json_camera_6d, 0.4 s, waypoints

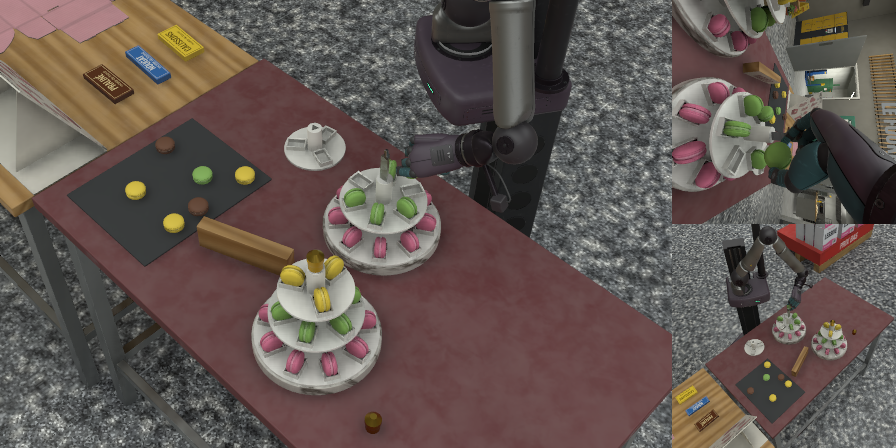R 147 -106 1750, -24 0 97, -96 16 -24, 23, tips 15 20 125, 15 70 125, 7 45 63, -10 43 56, -22 42 51. Base. Camera 1439, 1 -66 -75
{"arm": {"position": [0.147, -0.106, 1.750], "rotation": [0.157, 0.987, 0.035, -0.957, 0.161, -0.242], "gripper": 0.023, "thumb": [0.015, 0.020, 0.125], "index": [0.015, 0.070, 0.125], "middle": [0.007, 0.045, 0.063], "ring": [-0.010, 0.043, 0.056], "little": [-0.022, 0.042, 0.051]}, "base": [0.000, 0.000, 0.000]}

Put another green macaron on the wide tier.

{"arm": {"position": [0.154, -0.089, 1.798], "rotation": [0.199, 0.976, 0.087, -0.959, 0.212, -0.187], "gripper": 0.008, "thumb": [0.016, 0.033, 0.122], "index": [0.016, 0.059, 0.123], "middle": [0.007, 0.044, 0.063], "ring": [-0.010, 0.044, 0.055], "little": [-0.022, 0.042, 0.051]}, "base": [0.000, 0.000, 0.000]}
